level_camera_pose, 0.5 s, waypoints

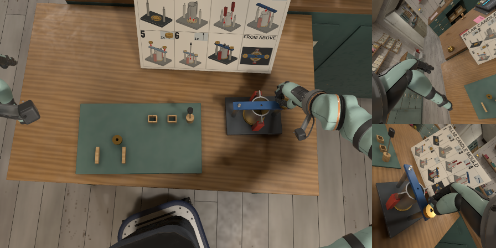R 263 830 252, -1 100 0, -50 -1 87, 0, tips 25 49 94, 18 47 103, 5 49 103. L -273 481 165, 0 100 0, 33 0 -95, 81, tips 13 10 103, 18 -89 104, 3 -90 105. Base. Camera 1829, 0 98 22, 100 0 0
R566708313499600500450499587000t500500500i500500500m500500500 L432620291500600500533500405081t500500500i500500500m500500500 B500500500

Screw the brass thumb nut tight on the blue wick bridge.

R567707312500600500443500582012t493475508i501510503m500508501
